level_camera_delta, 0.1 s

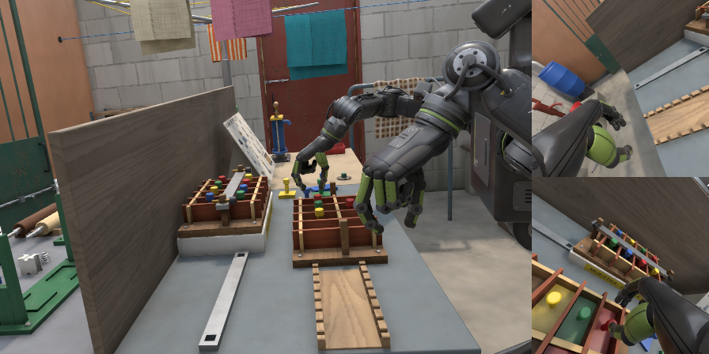R 99 318 1159, -1 100 -3, -98 0 18, 34, tips 15 22 125, 24 71 125, 6 71 126, -10 40 66, -21 39 60. L 160 222 580, 0 100 1, 99 -1 10, 33, tips 15 -23 125, 23 -71 126, 7 -71 125, -10 -40 66, -22 -39 59. Base. Camera 436, -2 24 97, 100 9 0

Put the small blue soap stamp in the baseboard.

R497499562501472500499t500500500m500500500r500500500l500500500 L500500499500500500501t500500500i500500500m500500500r500500500l501499499 B500500500
